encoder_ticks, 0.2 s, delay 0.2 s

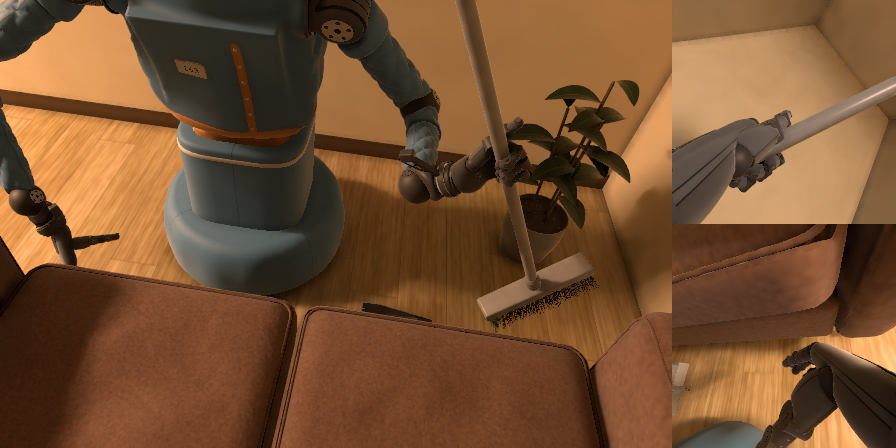R joints 51 58 -84 86 104 -21 31, 426 -250 294, -40 73 -55, 75 -9 -66, 96, tips 17 -13 122, 29 106 123, 6 107 125, -18 107 121. L joints -1 34 18 120 93 72 -7, 481 587 784, 80 46 39, 60 -65 -47, 0, tips 66 -96 79, 24 -38 75, 6 -38 67, -13 -37 59. Torso joints 38. Camera 1129 352 1296, -68 -5 -73, -14 99 6
2632,2704,1087,3024,3232,1815,2406,96,17,-13,122,29,106,123,6,107,125,-18,107,121,2038,2438,2257,3417,3105,2864,1971,0,66,-96,79,24,-38,75,6,-38,67,-13,-37,59,38

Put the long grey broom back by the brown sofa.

2631,2704,1087,3024,3232,1815,2405,96,17,-13,122,29,106,124,6,107,125,-18,107,121,2009,2551,2270,3364,3112,2737,1961,0,67,-95,80,24,-39,73,6,-41,66,-13,-39,57,38
